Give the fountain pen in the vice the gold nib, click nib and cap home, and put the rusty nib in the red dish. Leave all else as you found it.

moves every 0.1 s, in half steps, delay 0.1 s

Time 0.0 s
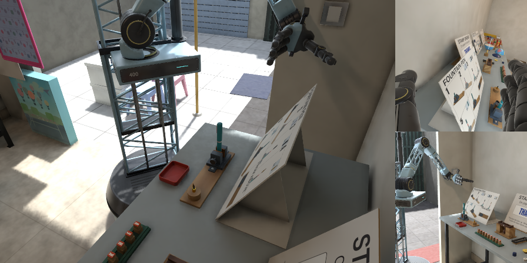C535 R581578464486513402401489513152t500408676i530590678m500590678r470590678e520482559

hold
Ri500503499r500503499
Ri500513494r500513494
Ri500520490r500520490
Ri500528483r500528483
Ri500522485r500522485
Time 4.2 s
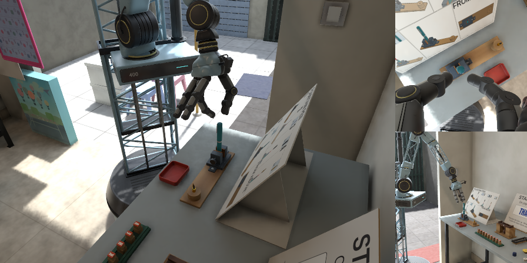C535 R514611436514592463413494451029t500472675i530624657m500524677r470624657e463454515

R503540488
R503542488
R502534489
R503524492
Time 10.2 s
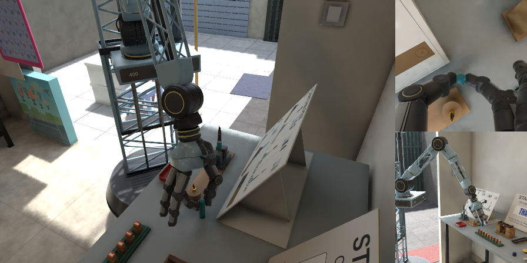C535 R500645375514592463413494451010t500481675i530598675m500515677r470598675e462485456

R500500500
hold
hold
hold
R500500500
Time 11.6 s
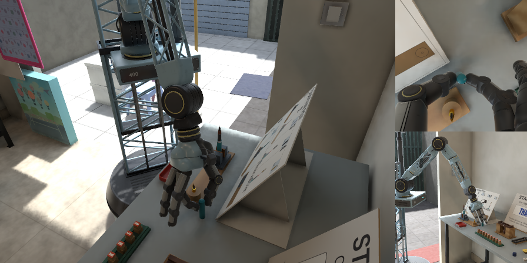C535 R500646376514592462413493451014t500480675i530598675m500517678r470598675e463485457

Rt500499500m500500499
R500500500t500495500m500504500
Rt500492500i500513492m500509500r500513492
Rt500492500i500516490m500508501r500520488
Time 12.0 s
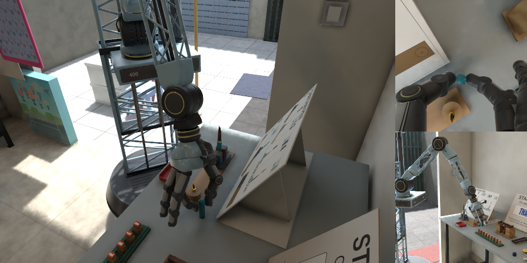C535 R500646376514592462413493451021t500476675i530600674m500521677r470600674e464485457

Rt500496501i500516490m500505501r500520487
R500496500t500499500i500515489r500514489
R500482500i500512491r500509493
R500464500i500509493r500506495
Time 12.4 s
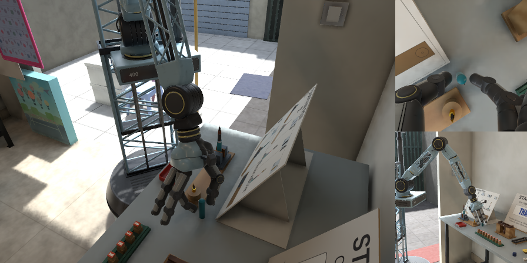C535 R500645376514592462413493451030t500472676i530620661m500526678r470621660e463484457

R501446506
R502438515r500501499
R507432538
R511434561
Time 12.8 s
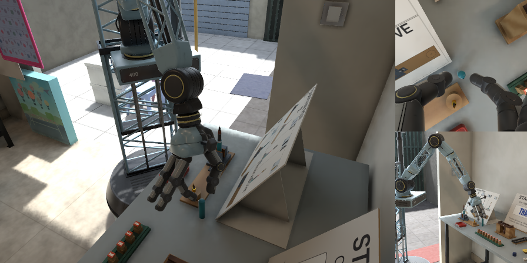C535 R501632379514591462413493451030t500472676i530624657m500526678r470623659e455476464

R515438581r500503497
R516444591e503444585
R517448596500498500500e509448591
R520454600
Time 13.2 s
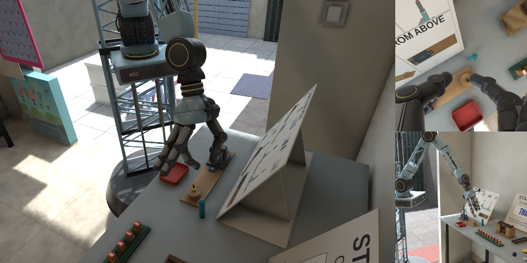C535 R504620397515591462413493451030t500472676i530624657m500526678r470622659e456465482

R519458602501500498500
R519464602501500498500
R521468605
R524474605
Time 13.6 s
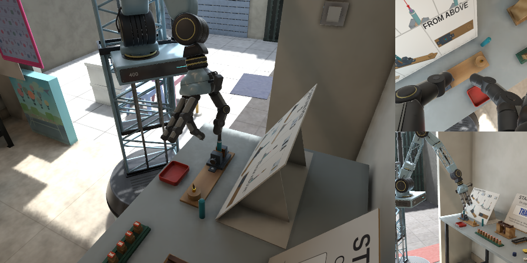C535 R508612419516591461413494451030t500472676i530624657m500526678r470622659e456457501

R523484595500500500500
R521496582
R519512559
R515526533
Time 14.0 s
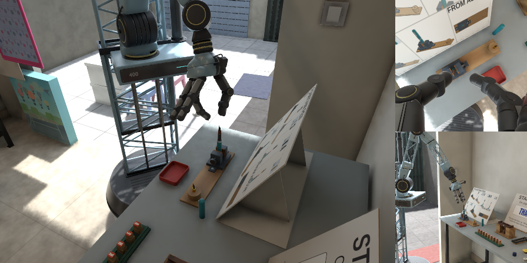C535 R512610436516590460413494451030t500472676i530624657m500526678r470622659e458453514

R511534509
R508534495
R503520495
R501506498
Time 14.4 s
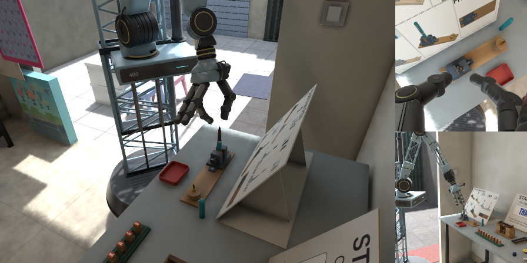C535 R514616436516591461413494451030t500472676i530624657m500526678r470622659e465455511

hold
hold
R503514492t500501500m500498500r500502498e525508497
R505526489t500504500m500495500e549514493
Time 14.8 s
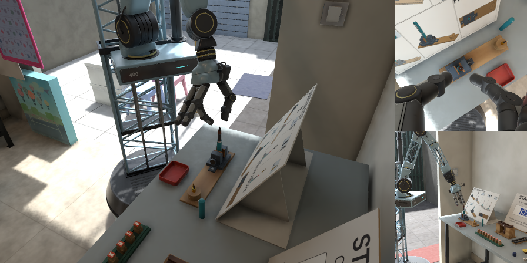C535 R514617436516591461413494451030t500472676i530624657m500525678r470622659e467456511

R506526487e552514497
R503518492t500501501m500499500e543512503
R500514496t500504499i500499500m500493498r500502498e540512508
R502514497t500501500i500500499m500499500r500503497e548512514
